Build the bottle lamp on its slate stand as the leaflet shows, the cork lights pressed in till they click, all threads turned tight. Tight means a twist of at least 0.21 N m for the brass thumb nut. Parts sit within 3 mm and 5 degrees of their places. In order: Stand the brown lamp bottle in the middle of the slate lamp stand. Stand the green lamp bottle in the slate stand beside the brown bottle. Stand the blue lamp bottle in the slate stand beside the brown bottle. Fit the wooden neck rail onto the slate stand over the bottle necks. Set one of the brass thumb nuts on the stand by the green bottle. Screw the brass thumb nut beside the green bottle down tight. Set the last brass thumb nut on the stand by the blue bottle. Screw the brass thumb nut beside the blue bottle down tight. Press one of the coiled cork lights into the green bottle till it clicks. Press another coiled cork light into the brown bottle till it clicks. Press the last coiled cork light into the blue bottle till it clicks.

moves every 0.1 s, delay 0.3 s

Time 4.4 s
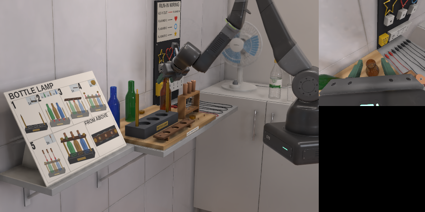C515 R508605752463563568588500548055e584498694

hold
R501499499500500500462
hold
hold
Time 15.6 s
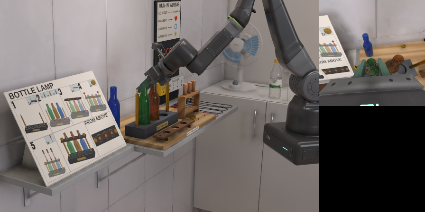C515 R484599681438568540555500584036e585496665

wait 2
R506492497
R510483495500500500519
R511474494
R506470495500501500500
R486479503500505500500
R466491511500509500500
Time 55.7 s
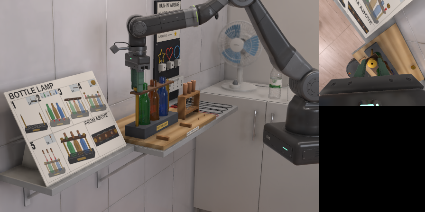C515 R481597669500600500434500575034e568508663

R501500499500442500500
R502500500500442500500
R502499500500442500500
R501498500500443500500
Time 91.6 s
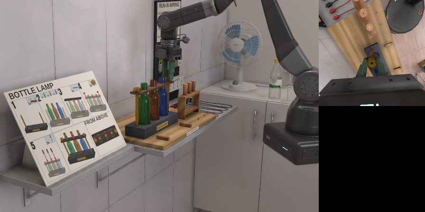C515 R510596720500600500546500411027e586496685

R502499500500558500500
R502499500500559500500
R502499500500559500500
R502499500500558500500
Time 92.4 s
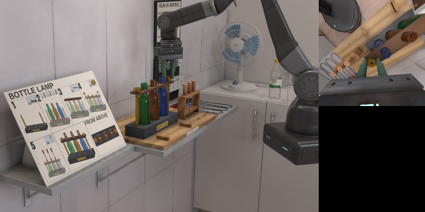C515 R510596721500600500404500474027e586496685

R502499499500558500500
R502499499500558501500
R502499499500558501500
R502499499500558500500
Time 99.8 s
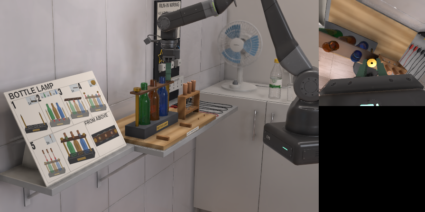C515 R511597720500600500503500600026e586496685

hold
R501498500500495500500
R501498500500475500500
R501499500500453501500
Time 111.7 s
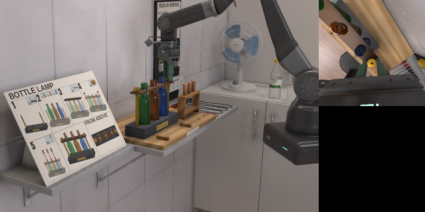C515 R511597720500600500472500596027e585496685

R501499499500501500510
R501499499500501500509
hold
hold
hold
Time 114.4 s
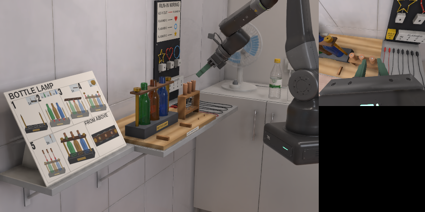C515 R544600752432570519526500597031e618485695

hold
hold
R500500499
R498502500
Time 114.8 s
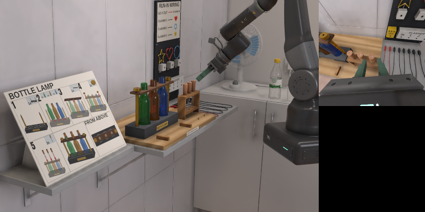C515 R544602752431570519526500596031e618485695

R494505500
R491507501
R489509502
R490509502
R491508501
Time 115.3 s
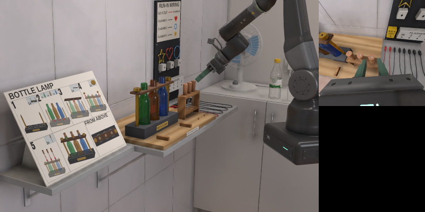C515 R542604752431570518526500596031e615486697

R495505500
R498502499
hold
hold
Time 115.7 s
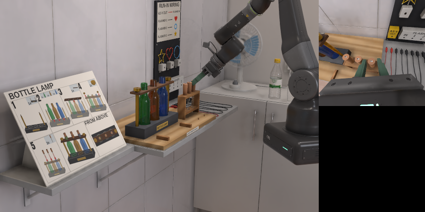C515 R538608754432570519526500596031e611488701

R501499500500500500469
hold
hold
R500500499
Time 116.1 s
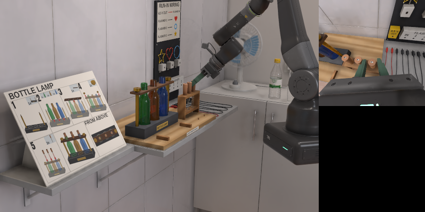C515 R538608754431570519526500596031e611488701

hold
hold
hold
hold
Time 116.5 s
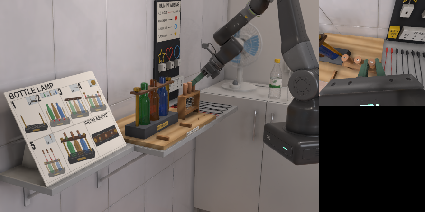C515 R538608754431570519526500596019e611488701

R500489499
R500478499
R501468498
R501463499
R500461499
R500461499
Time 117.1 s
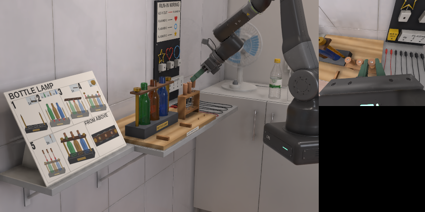C515 R538600754431570518526500596019e615486695

R500460500
R500459499
R501458498501499500500
R500455498
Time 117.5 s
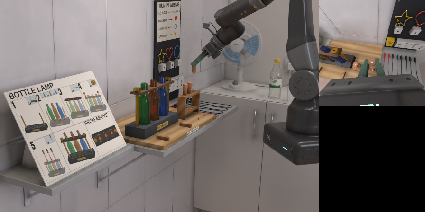C515 R538582754431570519526500596019e624482686

R495455491500497501500
R488459482500495501500
R479474470500493500500
R472489460500492500500
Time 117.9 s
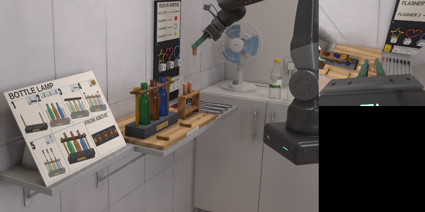C515 R537563752431570517524500597019e632481678

R469497455500491500500
R470499454500490500500
R470500455499490501500
R469500455499490501500
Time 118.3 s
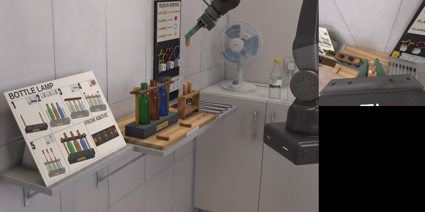C515 R526556736430570509513499599019e634481675

R469500455500491500500
R470500455500491500500
R471500455500490501500
R471499455499490501500
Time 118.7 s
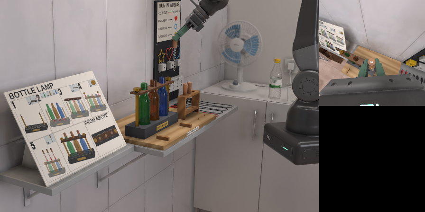C515 R512556717429571499498500600019e630481675

R470499456499491500500
R470500456500491500500
R471500457500491501500
R474500460499491501500
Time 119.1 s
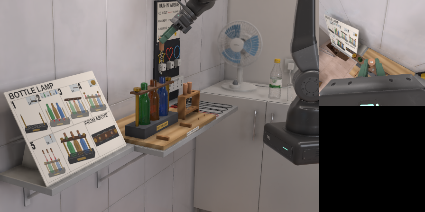C515 R498556697430571489484500599019e622482675

R482504472499493500500
R491508484500496500500
R497505493
hold
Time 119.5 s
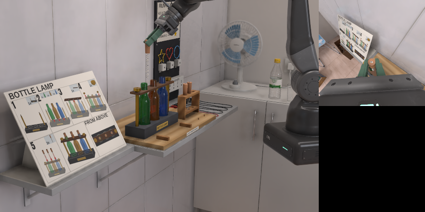C515 R486557681432571480472500596019e612484673

hold
hold
hold
R501504501500500501500
R502510501
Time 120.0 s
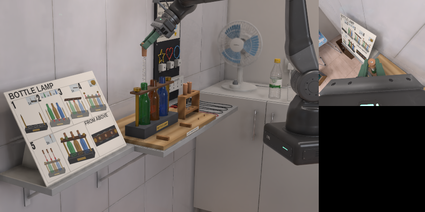C515 R485559679432570479471500596019e611484673

R501516501
R501521500
R501528500
R501533500
R501534500
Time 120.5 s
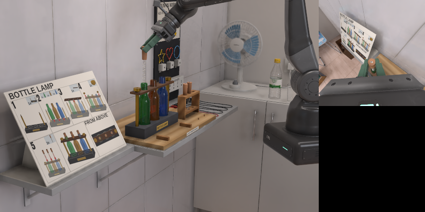C515 R485564679431570479471500596019e608485673

R501531500
R502525500
R501519500
R501516500
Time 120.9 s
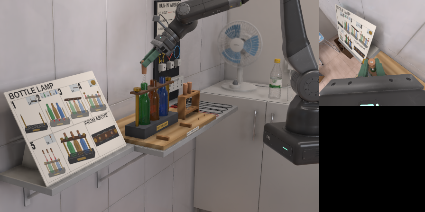C515 R485579679431570479471500596019e602487674

R502514499
R502508499
R501502500
hold
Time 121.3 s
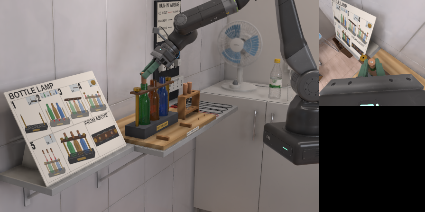C515 R485588679431570479471500596019e597489674

hold
R501502499
R501505499
R502508500500500499500
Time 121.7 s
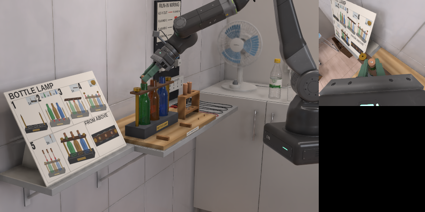C515 R485589679432570479471500596019e597489674

R501511500
hold
hold
R501506499
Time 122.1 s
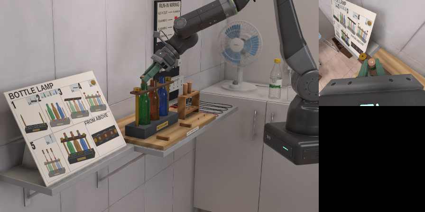C515 R486590679431569479471500596019e596489675

R501502499
R500498499500500499500
R501494500499500500500
R501493500
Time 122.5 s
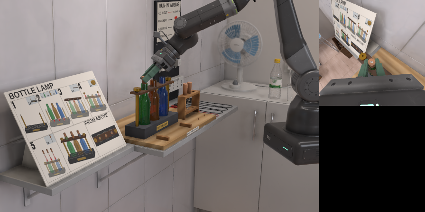C515 R486590679431570479471500596019e597489674

hold
hold
hold
R501502499
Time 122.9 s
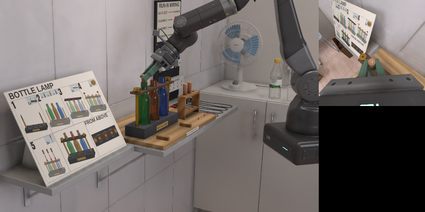C515 R485588679432570479471500596019e597489674

R501504499500500501511
hold
hold
hold
hold
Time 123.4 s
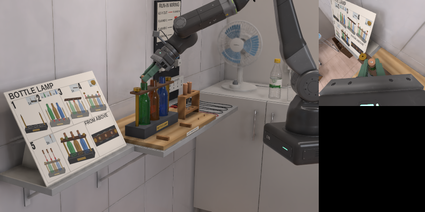C515 R485590679431570479471500596019e597489674

hold
hold
hold
R507492502
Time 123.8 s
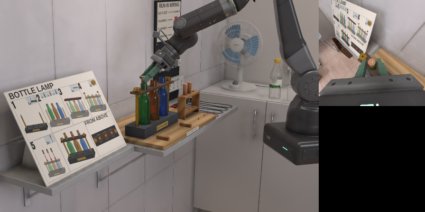C515 R485589679431569479471500596030e597489674

R513483504
R516473506
R517469510500502500500
R523479523500505500500
R529492536500507501500
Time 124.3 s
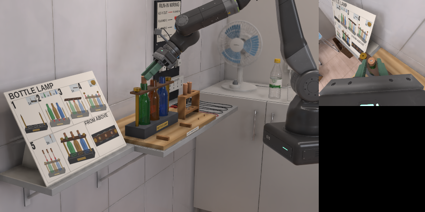C515 R489584680431569479471500596030e604486675

R532499541500508501500
R532500541500509501500
R532500541500509501500
R532500542500509501500
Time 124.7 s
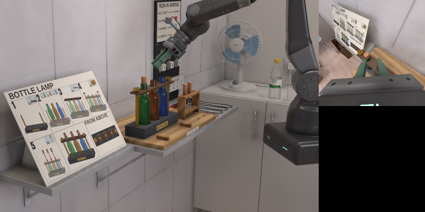C515 R500577692429568484479500598030e616483676

R532499542500509501500
R532500541501509501500
R532500541501509501500
R532501541500509501500
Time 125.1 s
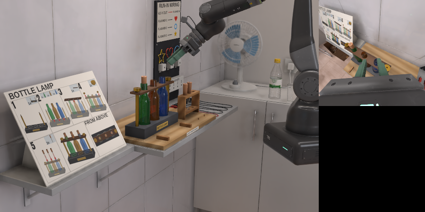C515 R514577711426567494492501600030e624482678

R532504541500509501500
R530509539500509501500
R526521533500508501500
R520534526501507501500
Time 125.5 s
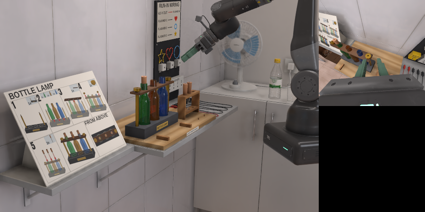C515 R528577729424565504506500600030e629481679

R512542516
R505543506500502500500
R501535501
R501523499
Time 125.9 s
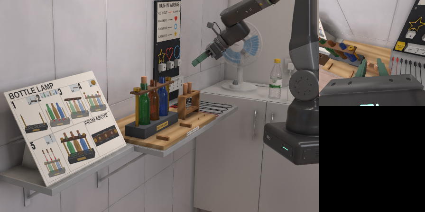C515 R539589743424564513517500599030e623483688

R501512499
hold
hold
hold
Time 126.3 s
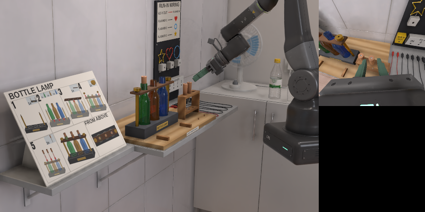C515 R539602744424564514518500598030e617486696

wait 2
R500499498
hold
R500500498
hold
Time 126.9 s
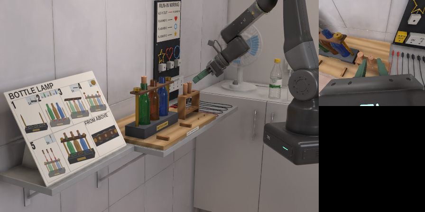C515 R539603744424564513518501598030e617486696

hold
R494504500
R488510501
R486512502500501499500
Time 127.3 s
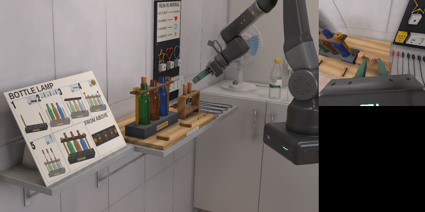C515 R539603744424564513518501598030e616486696

R487510501
R492505500
hold
hold
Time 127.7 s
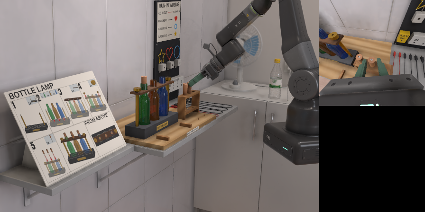C515 R533608745425565514519500598030e610488701

R501500499501500501470
R501500499
R501500499500500500500
hold
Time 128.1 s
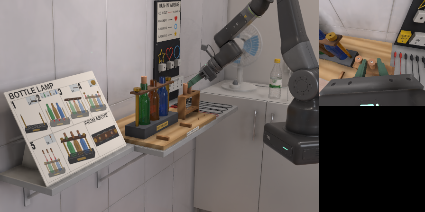C515 R533608745425564515519500598030e610489701

hold
R500499499
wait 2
R501489499
R501478499
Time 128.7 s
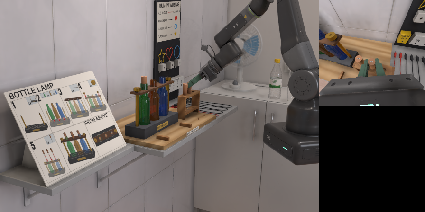C515 R533608745425564514519500598019e610489701

R501469499
R500464499
R500462499
R500462499
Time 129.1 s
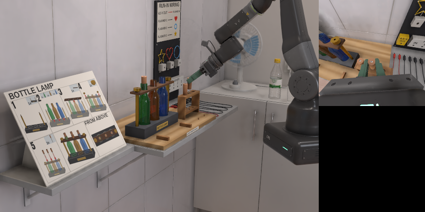C515 R533600745425564514519500598019e615486695

R500461499
R500460500500500500500
R500459499
R500457498500499500500
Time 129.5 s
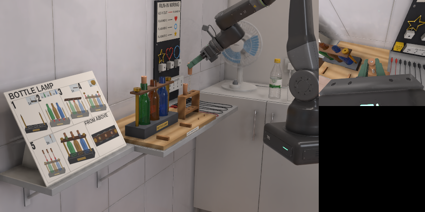C515 R533583745425564514519500598019e624482684

R497455494500498500500
R491456488500497500500
R481470475500495500500
R472486463500492501500
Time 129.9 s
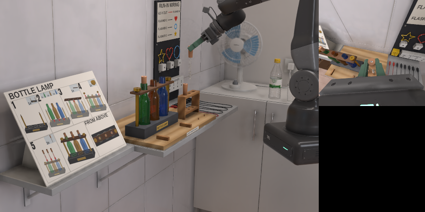C515 R532564744425565513517500599019e633481677

R468496458500491501500
R468499458500491501500
R469500457500491500500
R469500457500491500500
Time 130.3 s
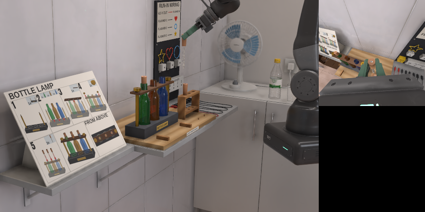C515 R521556730424564505507500600019e635480675

R469499458500491501500
R469499458500491501500
R470500459500492500500
R473501463499492500500
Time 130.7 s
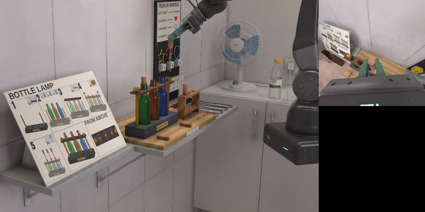C515 R507556711424564495494500600019e629481675

R481504473499494501500
R490508485500497501500
R497505494
R500501498500499500500
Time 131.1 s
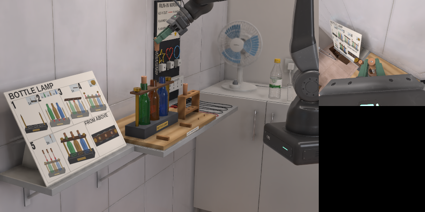C515 R495557696425564487483500599019e621482675

hold
hold
hold
hold
